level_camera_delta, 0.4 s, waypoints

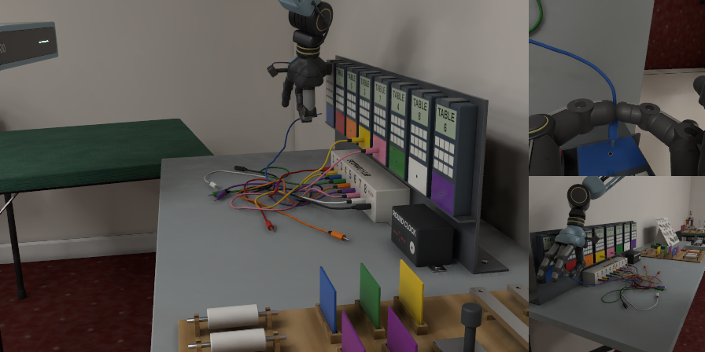R 96 294 1641, -6 95 31, -15 -32 94, 0, tips 0 -13 158, 30 95 176, 0 7 161, -30 95 176. Base. Camera 411, -1 27 96, 100 3 0

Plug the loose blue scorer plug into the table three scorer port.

R504501500500500500501t500511494i500497502m500484490r500496502 B500500500
